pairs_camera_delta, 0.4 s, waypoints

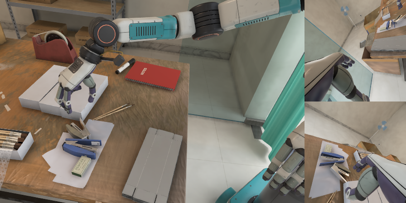R -216 6 657, -8 76 64, -75 38 -55, 57, tips 15 11 122, 23 83 123, 7 83 123, -8 31 79, -18 32 70. L 265 125 442, -8 77 64, 80 -33 50, 93, tips 15 10 122, 21 -103 119, 4 -105 123, -13 -106 119, -28 -101 98. Camera 525, 8 -77 -64

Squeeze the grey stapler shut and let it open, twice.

R: position x=-15 y=+46 z=+5 rotation rx=+0.0 ry=-0.4 rz=-0.4 grip=-1 thumb thumb_x=+0 thumb_y=+0 thumb_z=+0 index index_x=+0 index_y=+0 index_z=+0 middle middle_x=+0 middle_y=-1 middle_z=+0 ring ring_x=+0 ring_y=+0 ring_z=-1 little little_x=+0 little_y=+0 little_z=+1 | L: position x=+0 y=+0 z=+0
